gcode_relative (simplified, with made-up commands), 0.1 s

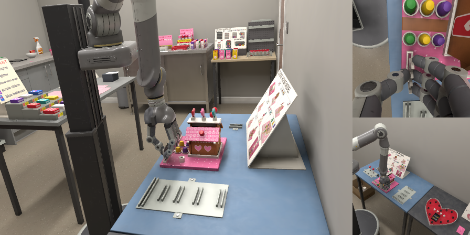R 293 -275 62, 9 -2 -100, 97 -24 9, 0, tips 0 -13 175, 30 10 178, 0 9 178, -30 8 178. Base. Camera 411 -1261 546, -6 94 -34, 100 4 -9

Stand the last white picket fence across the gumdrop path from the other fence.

G91 G1 X0.4 Y0.7 Z-0.3
